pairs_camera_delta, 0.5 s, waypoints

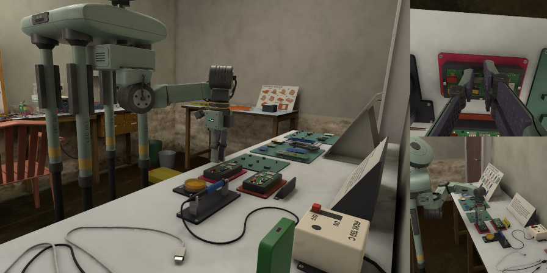R 35 62 843, -5 98 22, 54 -15 83, 13. Base. Camera 289, 3 -98 -21

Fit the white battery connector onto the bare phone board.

position x=+30 y=-4 z=+6 rotation rx=+2.7 ry=-37.4 rz=-2.8 grip=-3 | base forward=+0 left=+0 turn_left=+0.0
